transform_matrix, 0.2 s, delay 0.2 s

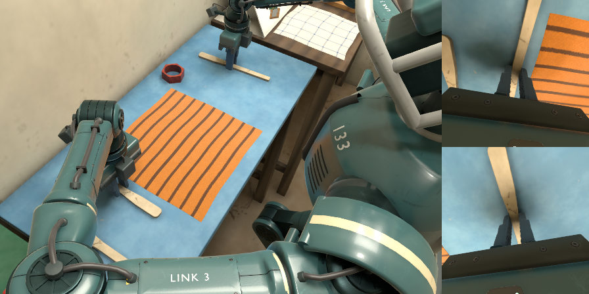R 481 -341 13, 0 0 -100, 8 -100 0, 16. L 476 169 14, 0 -1 -100, -5 -100 1, 16. Base. Camera 139 438 654, 25 -58 -77, -87 -49 8
right matrix: 0.997 0.075 -0.001 0.481 0.075 -0.997 -0.005 -0.341 -0.001 0.005 -1.000 0.013; gripper: 0.016
left matrix: 0.999 -0.051 -0.001 0.476 -0.051 -0.999 -0.007 0.169 -0.001 0.007 -1.000 0.014; gripper: 0.016
base: 0.000 0.000 0.000

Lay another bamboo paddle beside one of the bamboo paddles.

right matrix: 0.915 0.404 0.003 0.475 0.404 -0.915 -0.004 -0.334 0.001 0.004 -1.000 0.051; gripper: 0.000
left matrix: 0.912 -0.410 -0.002 0.460 -0.410 -0.912 -0.009 0.119 0.002 0.009 -1.000 0.059; gripper: 0.000
